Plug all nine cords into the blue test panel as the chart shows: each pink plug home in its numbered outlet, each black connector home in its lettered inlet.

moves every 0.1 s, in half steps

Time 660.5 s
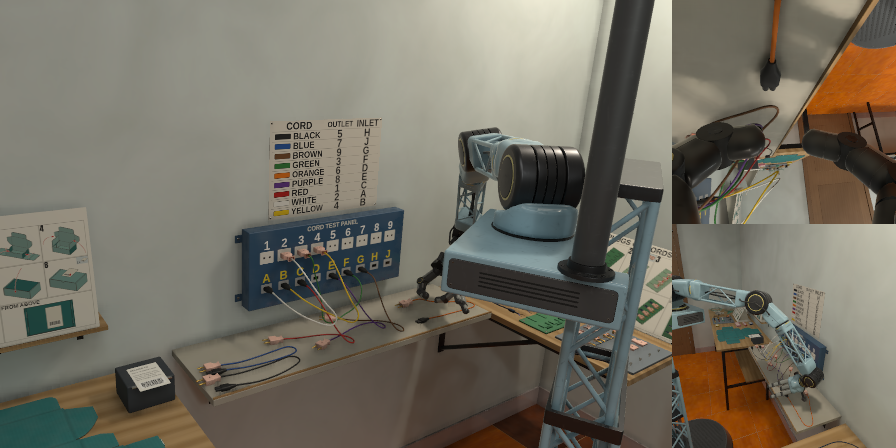C517 R589704708453571447565487425029t500473658i530622659m500525660r470625657e605570668

R496512500497498501500
R496512498
R499512497
R498512499
R496514498
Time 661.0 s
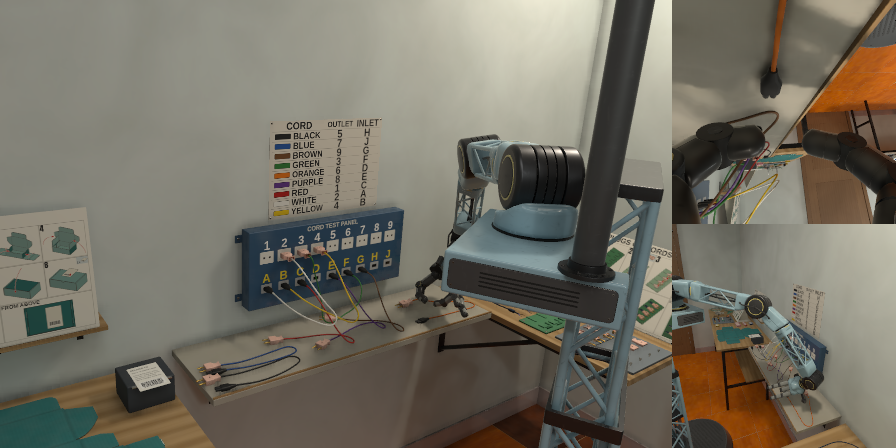C517 R588708708454570446566486426029t500473658i530622659m500525660r470625657e605574668

R495512497
R497512496
R497512496
R496514498
R496512498e485514498
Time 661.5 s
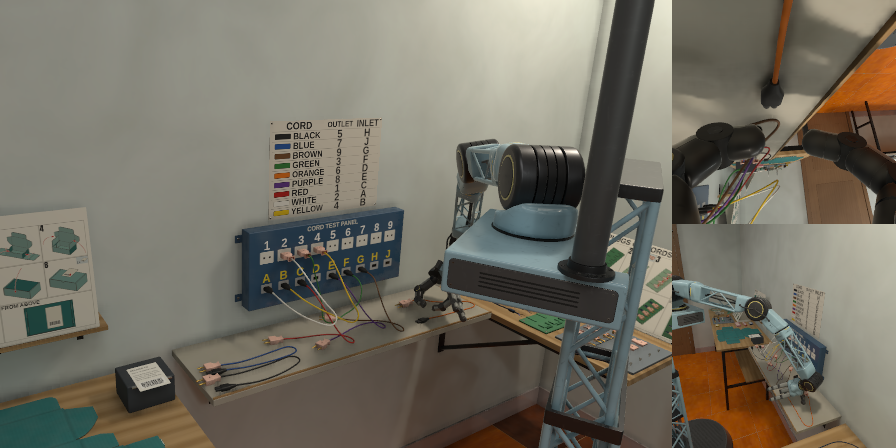C517 R587711707454570446566486426029t500473658i530622659m500525660r470625657e605578667

R497512496e485514498
R495514497
R497512496
hold
hold
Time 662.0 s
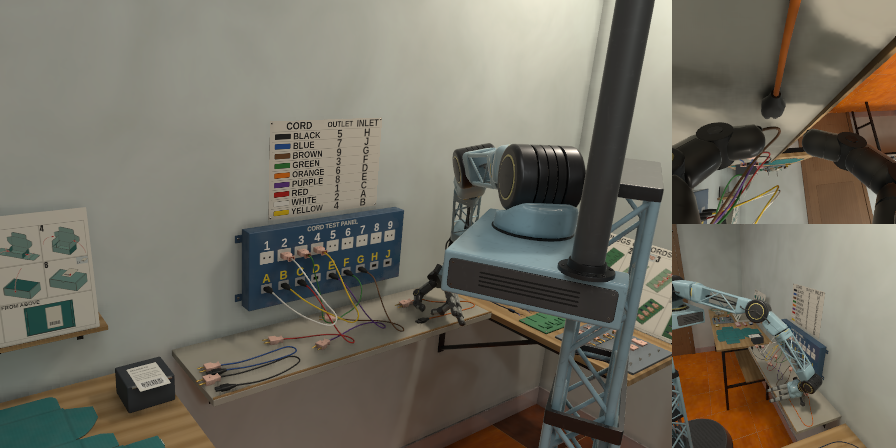C517 R587714706453570446566486426029t500473658i530622659m500525660r470625657e603581667

hold
R496516503
R495532504
R495536502
R497526501
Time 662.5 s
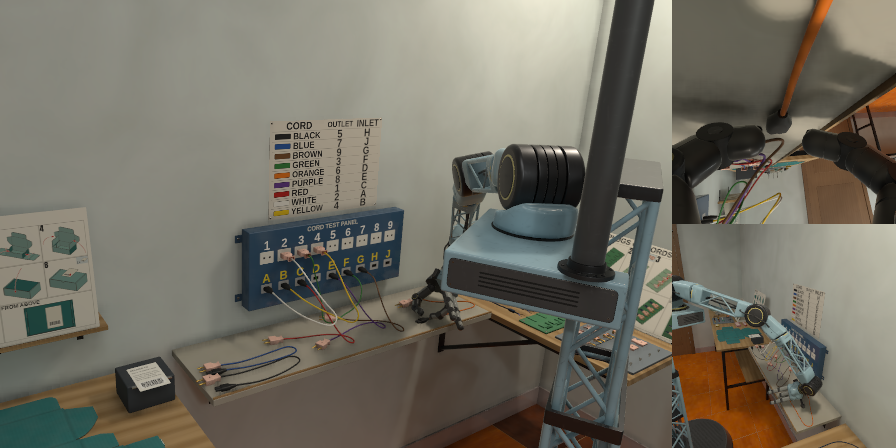C517 R586719707454570445566486426029t500473658i530622659m500525660r470625657e603587666

R498514499
hold
R500500500
hold
hold
R499500497
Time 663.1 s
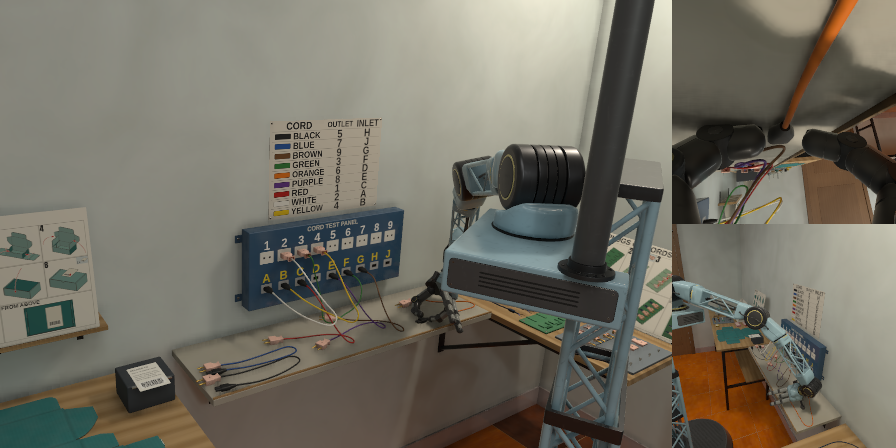C517 R586721707453570446566486426029t500473658i530622659m500525660r470625657e603589665

R497500496t500501500i500503497m500498500
Rt500505500m500495500
hold
Ri500503497m500495500
Rt500503500m500495500
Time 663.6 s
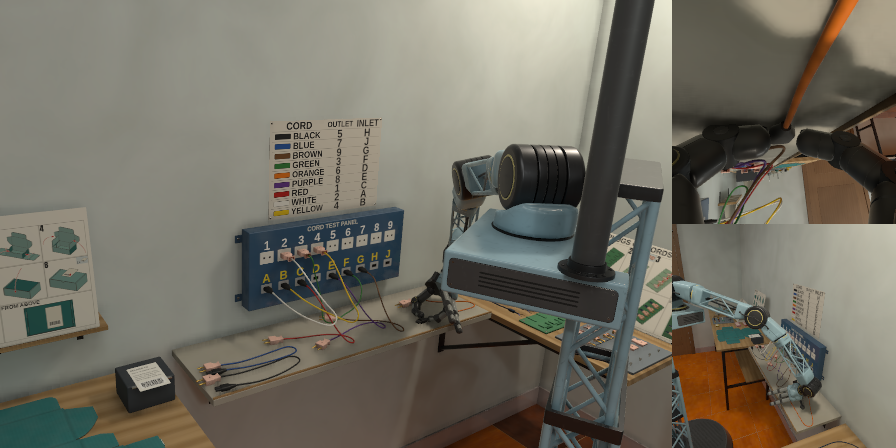C517 R586721707454570446566486426019t500477658i530621660m500520660r470625657e603589665

Rt500503500m500495500
Rt500503500m500495500
Rt500501499m500496498
Rt500501498i500502498m500496497r500498502
Rt500503498i500501499m500494497r500497503
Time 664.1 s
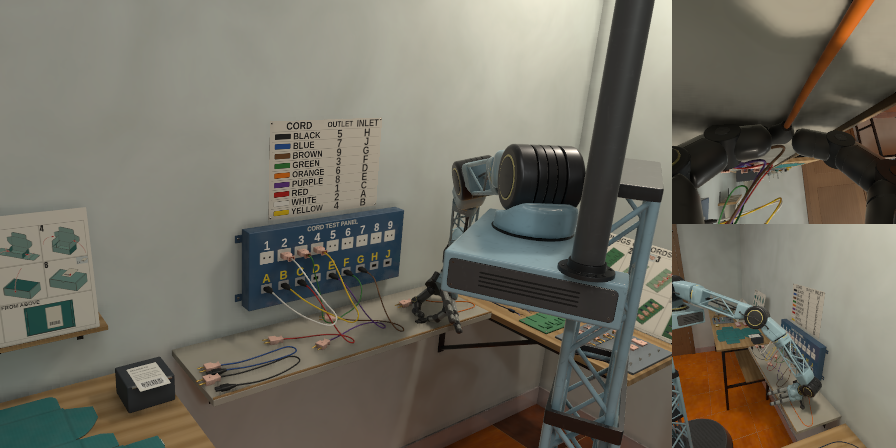C517 R586721707454570446566486426015t500478658i530620661m500516660r470624658e603589665

Rt500504498i500500499r500496503
Rt500505498i500500499m500494498r500496503
Ri500500499m500493497r500497503
Rt500506497i500502499m500492496r500493505
R501496498i500503498m500491496r500493505
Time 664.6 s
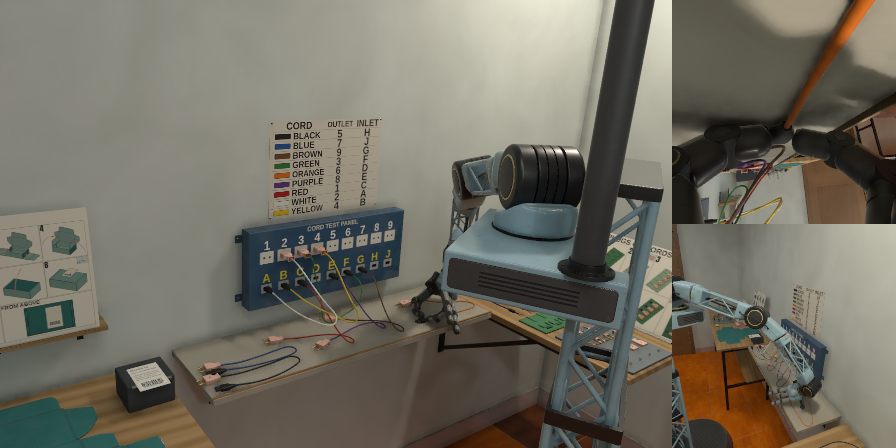C517 R586721707454570446566486426015t500478658i530615665m500517660r470617664e603589665

R499480497
R498460499t500507497i500500499m500489495r500496503
R499452502t500508496i500499501m500488494r500496503
R500458500
R500476500t500509496i500501499m500487493r500496502
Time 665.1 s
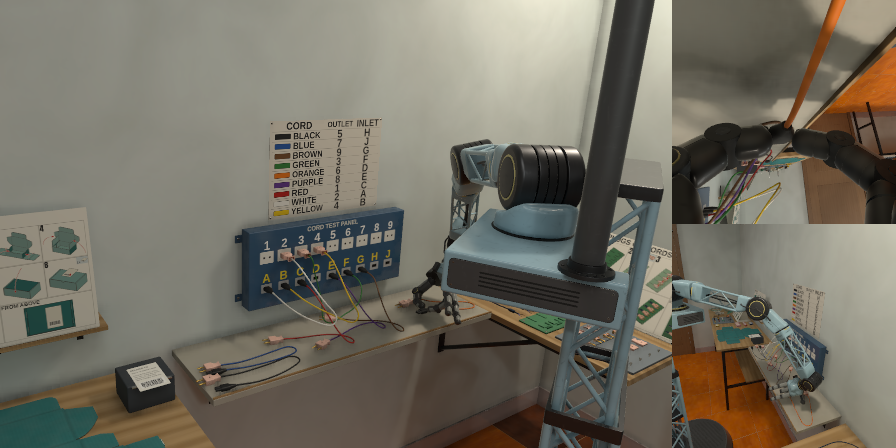C517 R586712707453570446565486426015t500478658i530615665m500516660r470610668e601578667

R500492500
Rt500510495i500499500m500485492r500497502
hold
R499496497i500502499m500484491r500497502
R495476488499508502500t500511494i500503498m500483490r500496502
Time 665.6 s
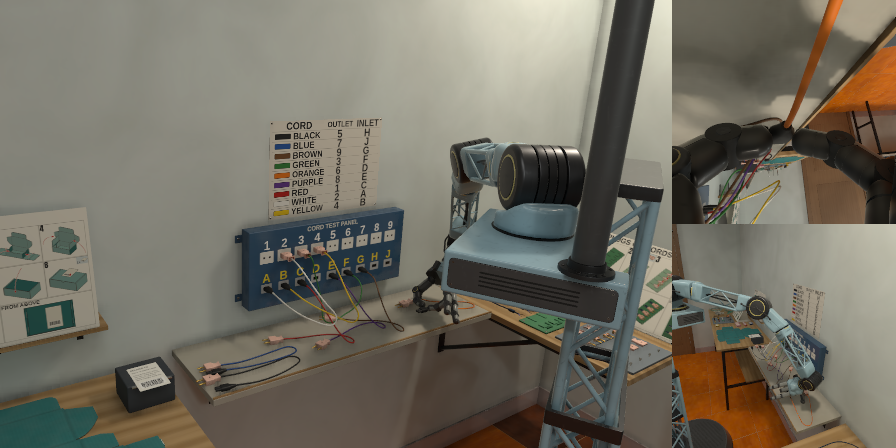C517 R585711706453570446565486425015t500479658i530610669m500517660r470606671e601577667

R489452478501518503500
R484436466502526501500t500512493i500500499m500482489r500496502
R482430458500530500500i500498501m500481489r500495503e514376499
R480436457499532502500t500513493i500497502m500480489r500495503e520386493
R483446456499536502500i500493504m500479488
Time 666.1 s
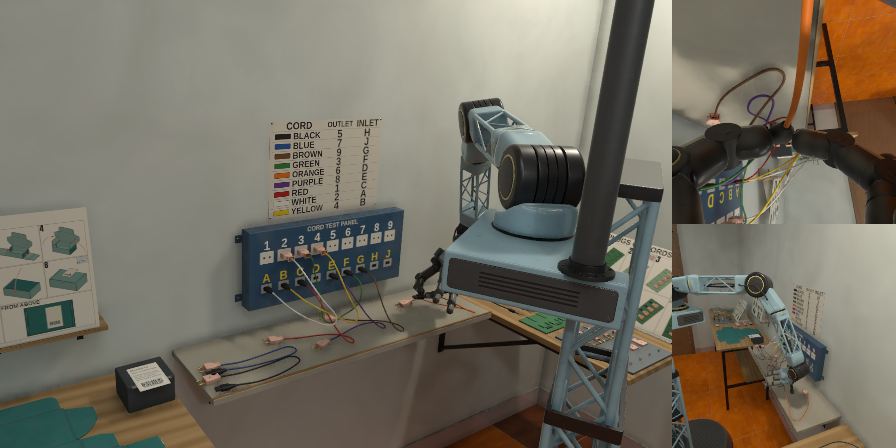C517 R580695697439570462543488410014t500479659i530610669m500516660r470599674e603549668

R481458455497536501500t500514492
R480464454497536501500i500495503m500478487r500498501
R481470455500536500500i500495503m500479488r500498501
R484472455500536500500t500515491i500494503m500477486r500497501
R482470454500536500500t500514492i500495502m500479487r500497501
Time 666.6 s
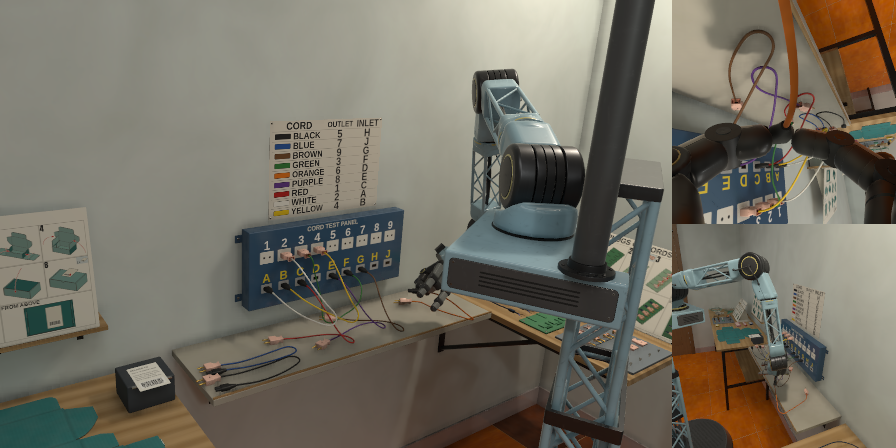C517 R575686685430570485509487401014t500479659i530600674m500516661r470596676e609529664

R481470455499536502500t500515491i500497501m500477486
R481470455499536502500t500513493i500496502m500481489r500498501e541450479
R481472455500538500500t500511494i500495502m500483491e544454479
R476472457500538500500t500510494i500495502m500486492r500498501
R467474461499536502500t500507496m500489494
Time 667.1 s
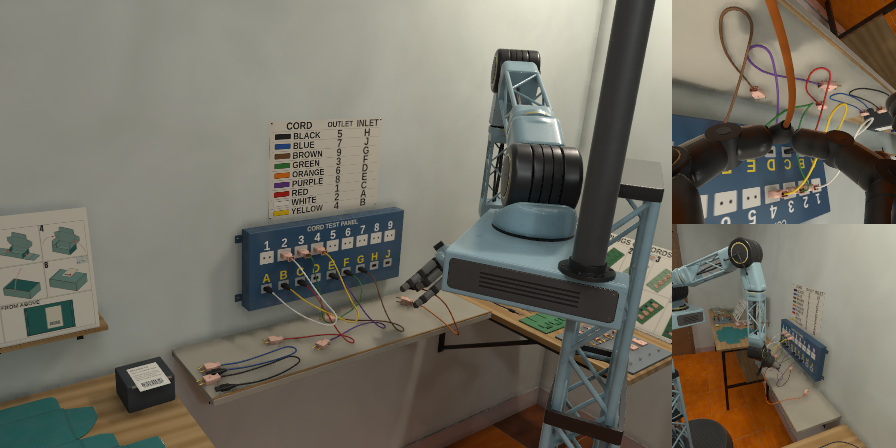C517 R569678674429569510474488404014t500479659i530594677m500516661r470593677e619515658

R449478472499534502500t500508495m500488493r500500499
R430484486500530500500t500509495i500501500m500486492
R416494504498524499500t500511494m500483490r500502499
R407502519500516500500t500512493m500481489
R407508528500512500500t500514492m500479487e434512507
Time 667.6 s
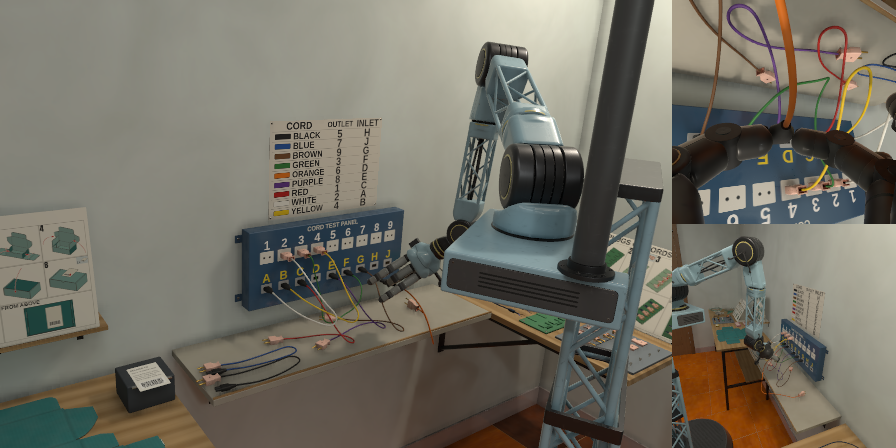C517 R548676675433569526453487413014t500479659i530594677m500516661r470595676e609512658

R408508529500510500500t500515491m500477486e435512505
R407506528500510500500e427512503
R405506527500512500500e422510500
R403504519500516500500e412508495
R403500506503520499500e398502487
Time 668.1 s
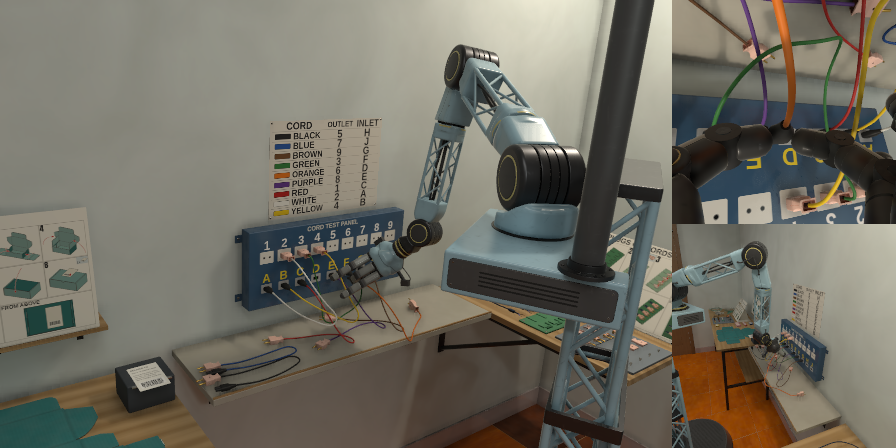C517 R525678681435570532445486418014t500479659i530594677m500516661r470595676e590515658

R404498495503524499500
R406500492501526498500
R424510506501520498500
R444522526501512498500
R465528535e475536504
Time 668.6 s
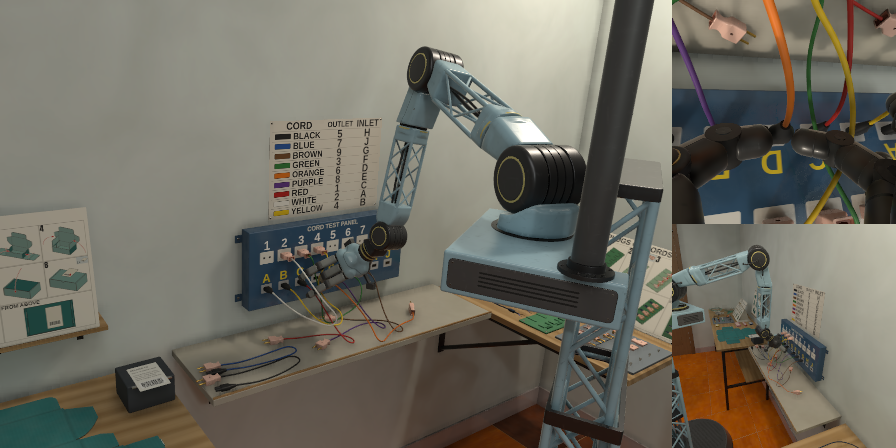C517 R503682685443570543430487429014t500479659i530594677m500516661r470595676e566518654

R475526532
R487516520
R494506506502500501500t500514492i500499500m500479488r500499501
Rt500513493m500481489
Rt500509495i500498500m500487493r500497501
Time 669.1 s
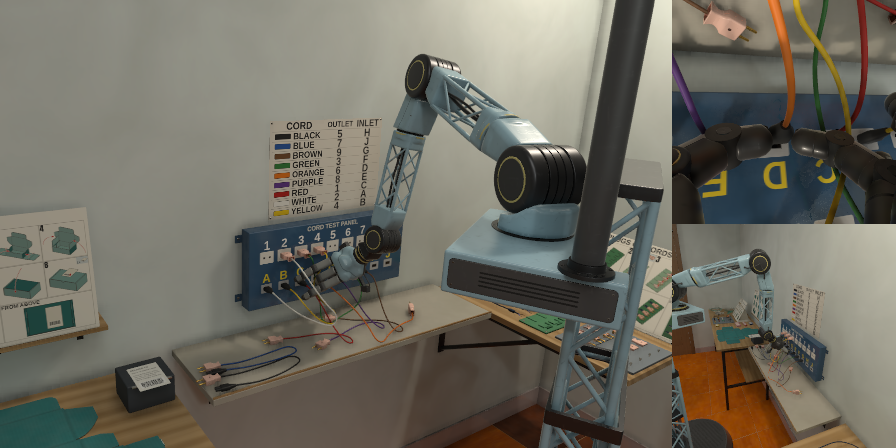C517 R501685688443570544430487429014t500479659i530593677m500516661r470594677e565523655

Rt500508496i500499500m500488494r500499500
Ri500501500
hold
hold
hold
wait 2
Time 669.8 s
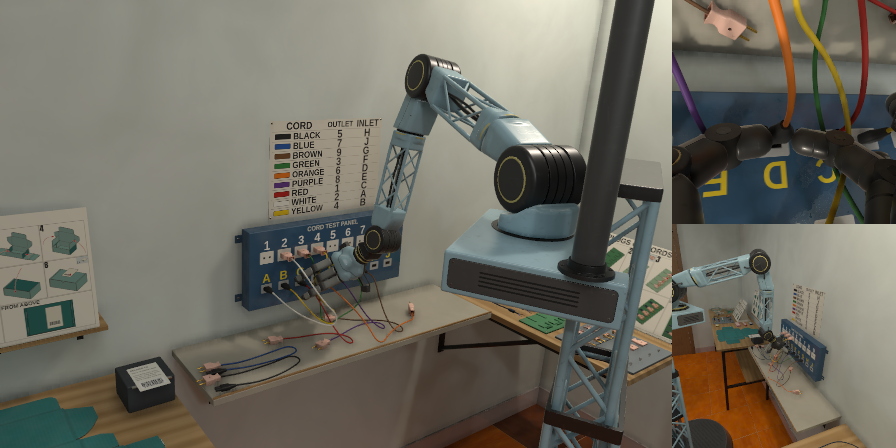C517 R501685688443570544430487429014t500479659i530594677m500516661r470593677e564523655

R494498506496500498500
R491496511493500496500
R490496515494500494500t500509495m500487493r500501500
R492496514494500494500
R491498511t500511494i500501499m500484491
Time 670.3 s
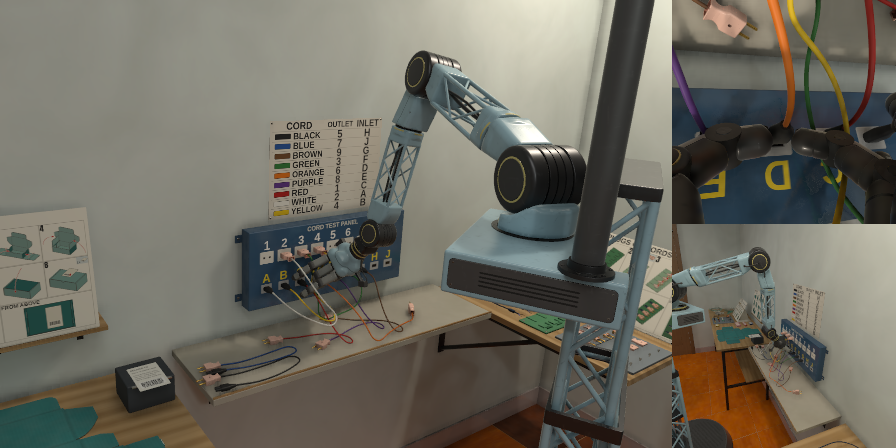C517 R499684691445573540430487430014t500479659i530594677m500516661r470594676e564521654

R492498510t500512494m500482490
R495500509498502499500t500513492m500480488
R495500509t500515492m500478487
R494500511t500516491m500475485
R494500511
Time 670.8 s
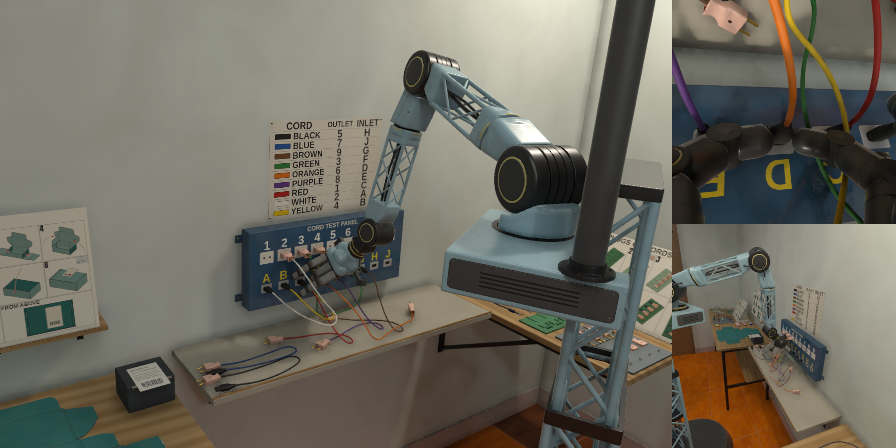C517 R498684692446574541430487430014t500479659i530595676m500517661r470594677e563520654

hold
Rm500474484
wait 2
R498500504
R501500498
R501502498
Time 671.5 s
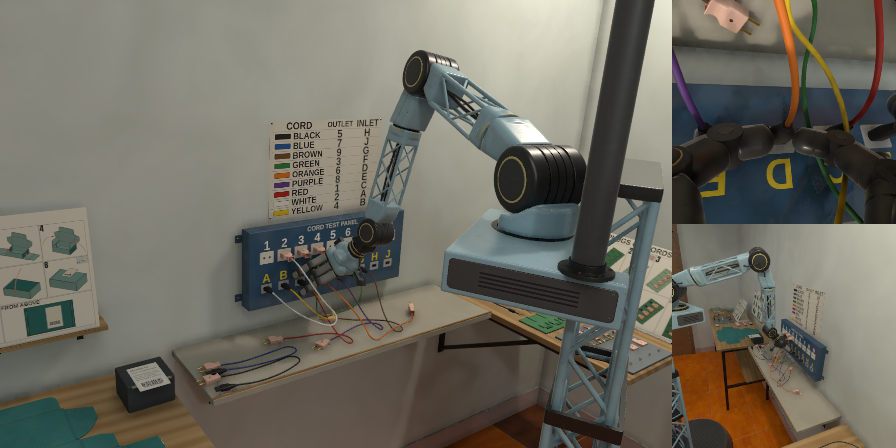C517 R498684692446573541430488430014t500480659i530595676m500517662r470594677e563520654

R501502498
R499502502
R495502504
R493500508
R494500511
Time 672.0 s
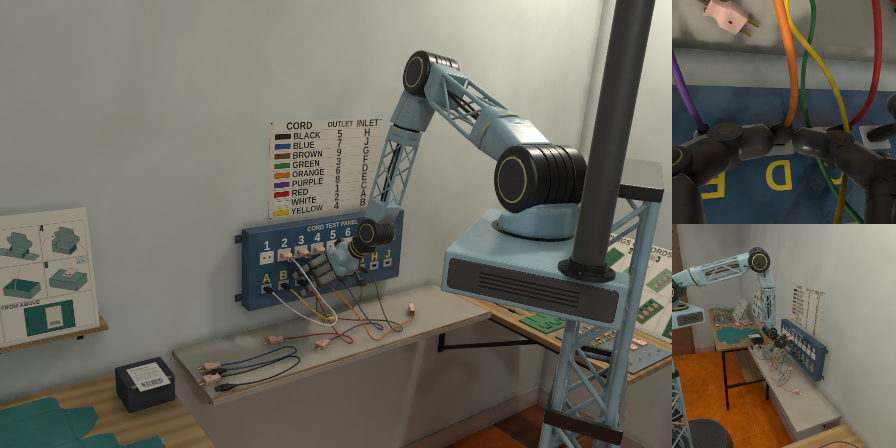C517 R498684692446574541430487430014t500480659i530595676m500517662r470594677e563520654

hold
hold
R493502508
hold
hold
R497502501
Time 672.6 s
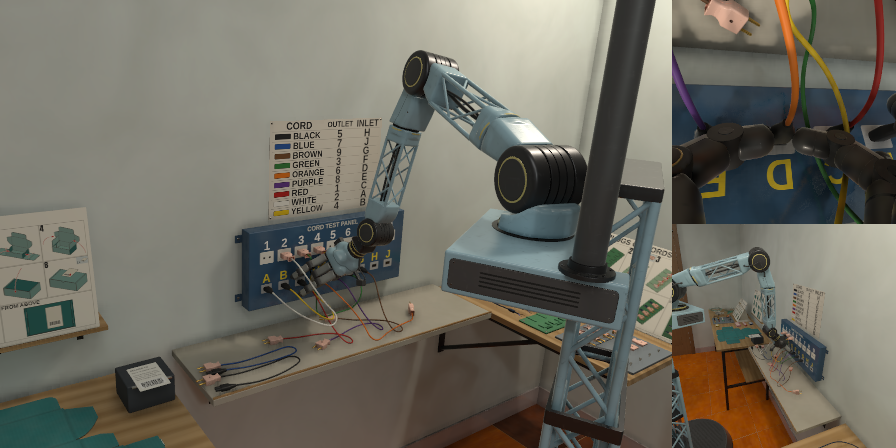C517 R498684692446574541429487430014t500480659i530595676m500517662r470594677e562520653

R502502496
R504502493
R506500489
hold
hold
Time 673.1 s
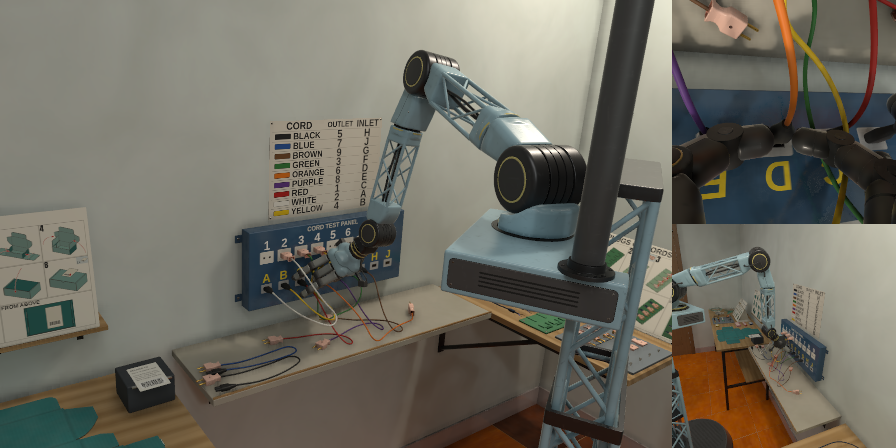C517 R499684691446574541430487430014t500480659i530595676m500517662r470594677e563520654

R500500500
hold
hold
hold
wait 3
R498500499503500495500
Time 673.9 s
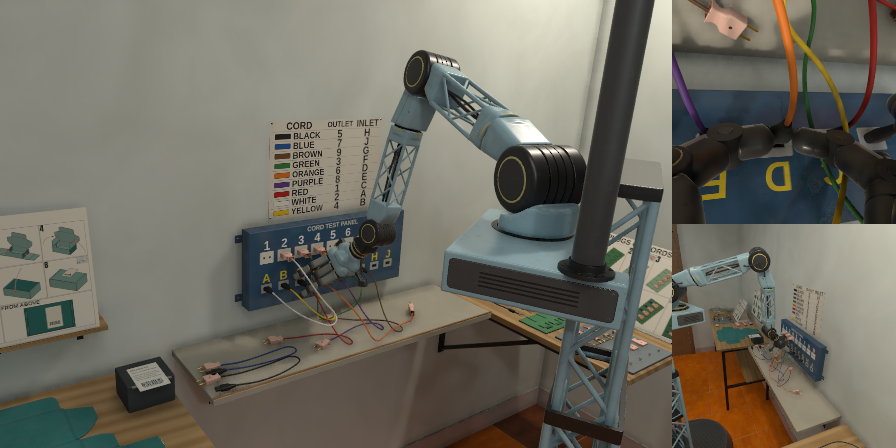C517 R499684691446574540430487430014t500480659i530595676m500517662r470594677e563520654

R497498501506500489500
R495498502505500491500
R495498504
R497500505i500499501m500476485e500500500
R497500505m500475484
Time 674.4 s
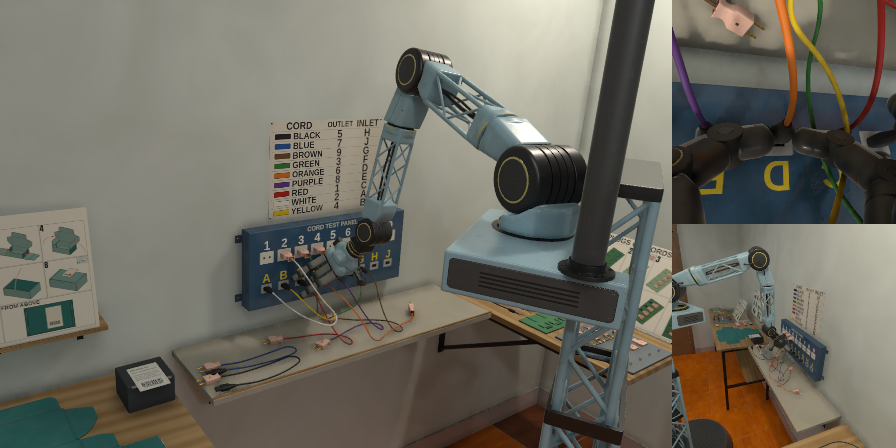C517 R499684691449575542429492430014t500480659i530595676m500517662r470594677e558519651

R495500504t500516490m500474483
R494498506
R493500508
R492500510
hold
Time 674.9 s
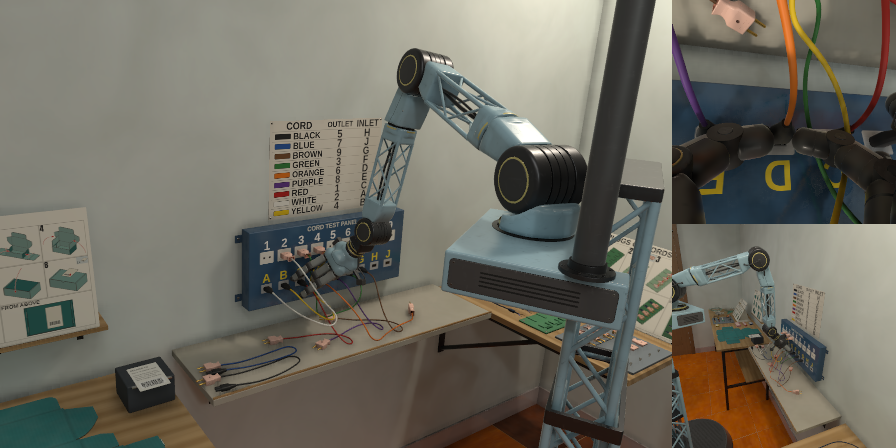C517 R498684692449575542430492429014t500480659i530594677m500517662r470594677e558519651

hold
hold
R501500498499502502500
R507500492498502504500
hold
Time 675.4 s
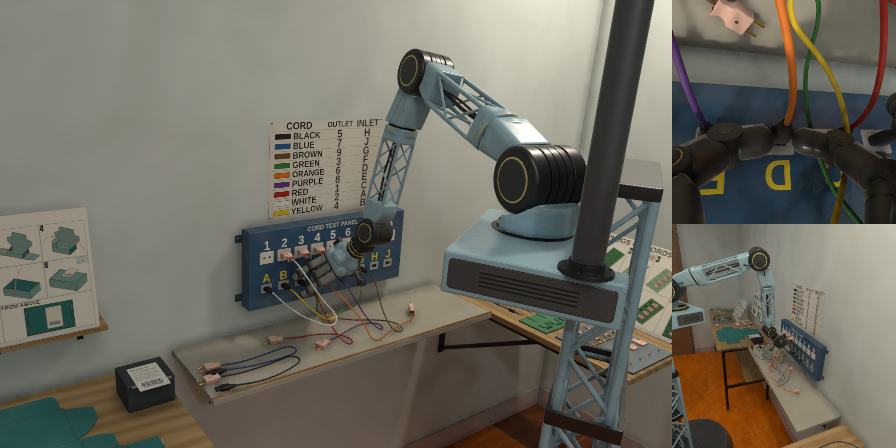C517 R499684692448574543429491430014t500480659i530594677m500517662r470594677e560519652

R500500500
R496500503498500499500
R495500504
R497498505
R497500505
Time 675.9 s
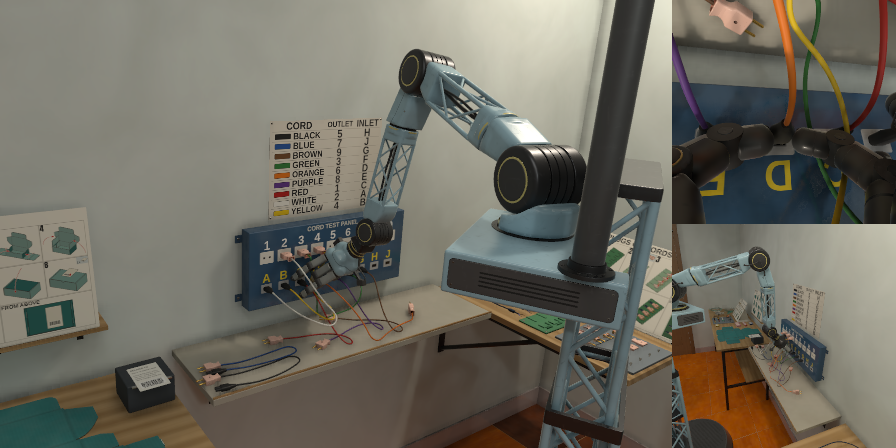C517 R498684692448574542430491430014t500480659i530594677m500517662r470594677e560519652

R496500507
R493500508
R493500508
hold
hold
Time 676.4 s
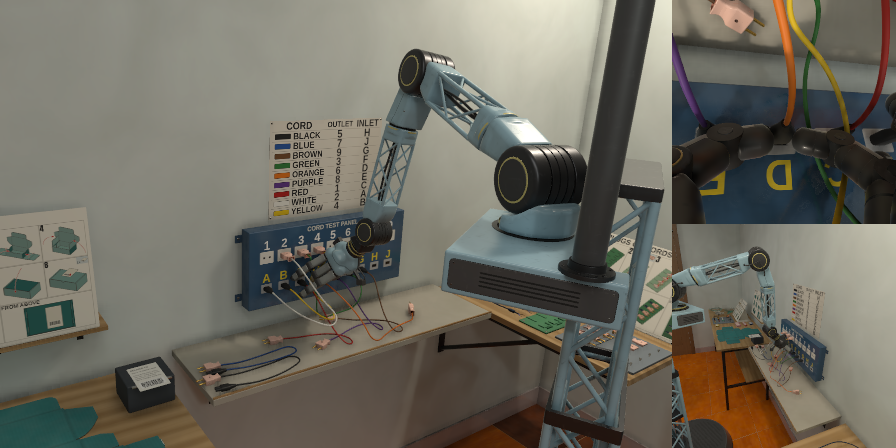C517 R498684692448574542429491430014t500480659i530594677m500517662r470594677e559519652

R499500502497500501500
R504500497496500503500
R506500494
R507500492
hold
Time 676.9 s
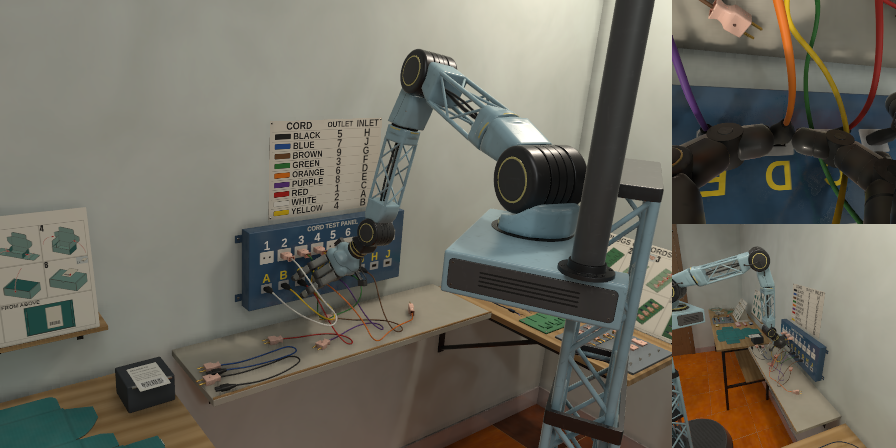C517 R499684691447574541430489430014t500480659i530594677m500517662r470594677e561519653

hold
R499500502
R497498505
hold
hold
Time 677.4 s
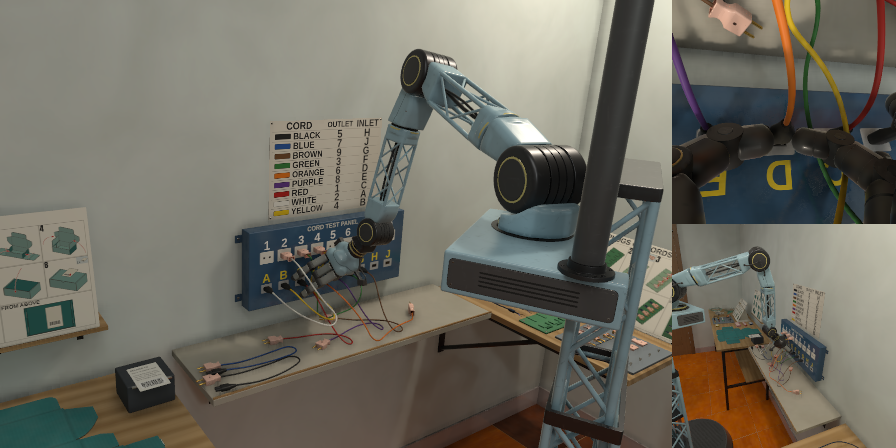C517 R499684692447574541430489430014t500480659i530594677m500517662r470594677e561519653

R500500500
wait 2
R501500498497500501500
R502502496496500503500
R500500500
R498500504
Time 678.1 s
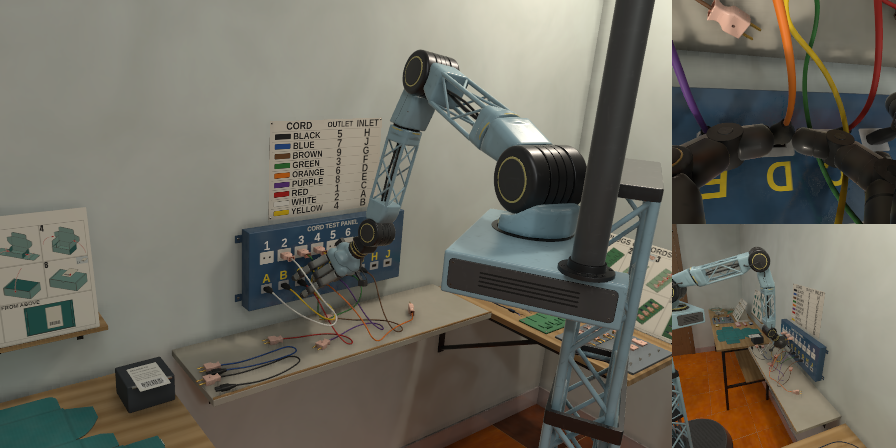C517 R499684691447574541430488430014t500480659i530594677m500517662r470594677e563520653

hold
hold
R498500504
R495500504
R494500506
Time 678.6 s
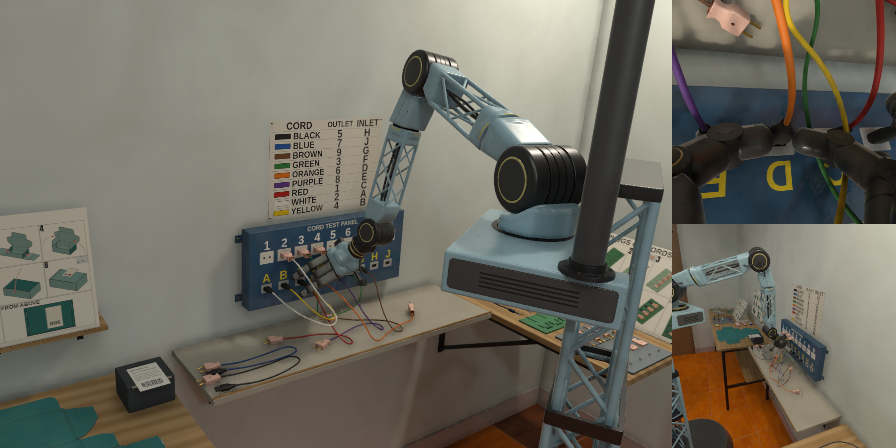C517 R498684692447574541430488430014t500480659i530594677m500517662r470594677e562520653

hold
R496500507
R495500509
R495500509
R494502511
R494502511
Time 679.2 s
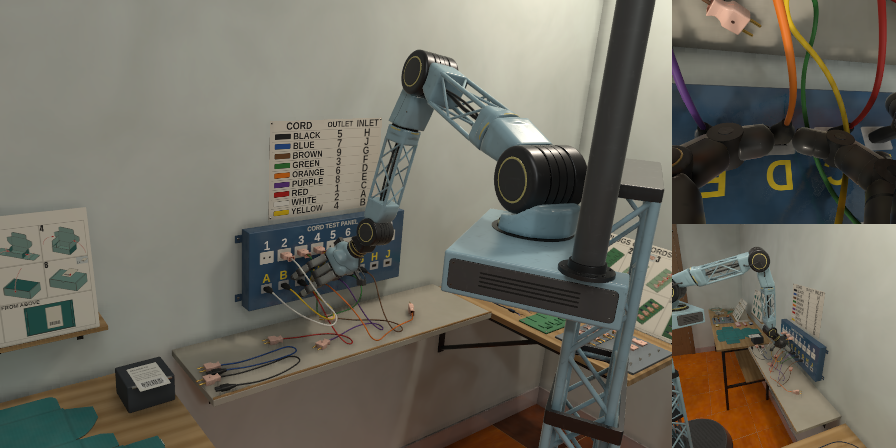C517 R498684692447574541430488430014t500480659i530594677m500517662r470594677e562520653

hold
hold
R499502502
R506500494
R508502493
R506500497
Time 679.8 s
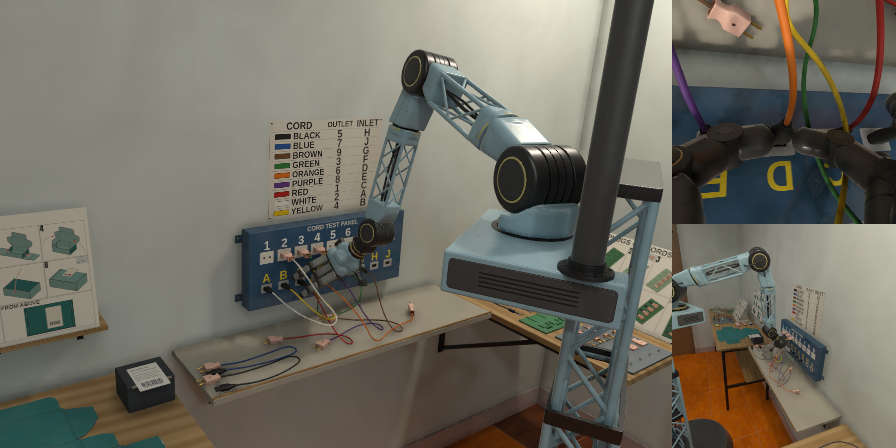C517 R499684692447574541430488430014t500480659i530594677m500517662r470594677e562520653

hold
R498500504e505504503
R495500504e507502504
R496500507e507502504
R496500507e505502503
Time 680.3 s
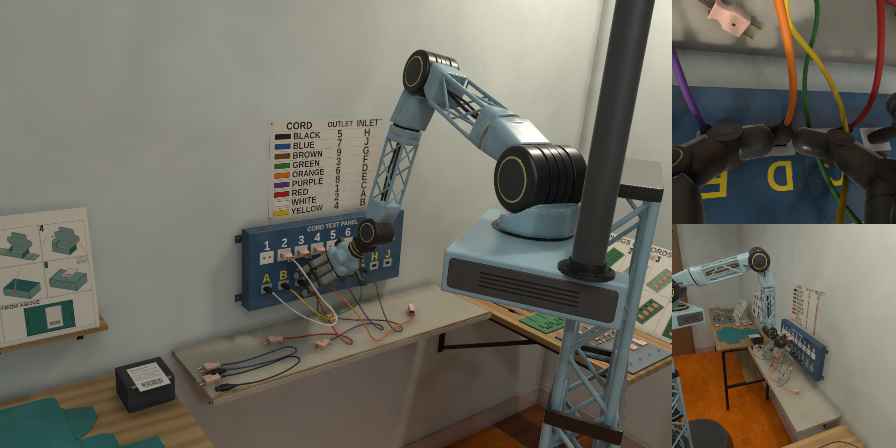C517 R499684692447574541430488430014t500480659i530594677m500517662r470594677e563520654

R496500507e504504502
R496500507e505504503
R495500509e507504504
R495500509e507504504
R494502511e509504505
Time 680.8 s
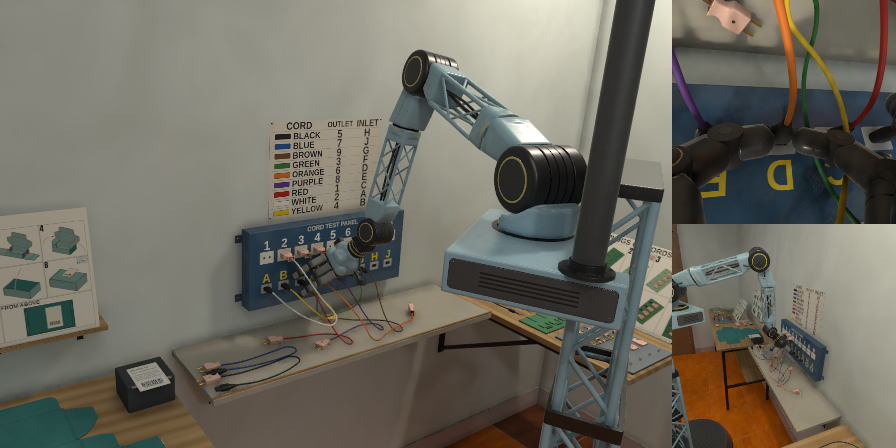C517 R498684692447574541430488430014t500480659i530594677m500517662r470594677e562520653

Re509504505
hold
hold
R499500506
R501500503
R503502504
